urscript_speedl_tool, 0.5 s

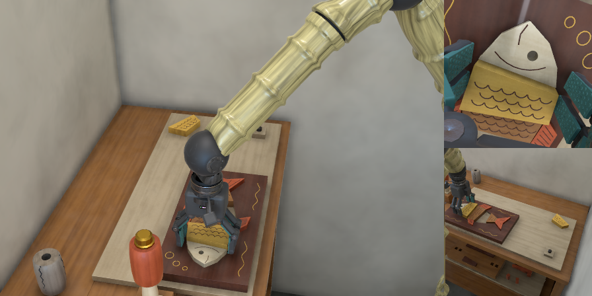R -28 841 833, -1 100 0, -98 -1 18, 98. Base. Camera 906, 0 58 81, 100 0 0

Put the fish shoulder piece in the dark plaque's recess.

speedl(in_tool([0.000, 0.000, 0.021, 0.00, 0.00, 0.00]), a=5)
rq_move(52)
set_base([0.000, 0.000, 0.000])
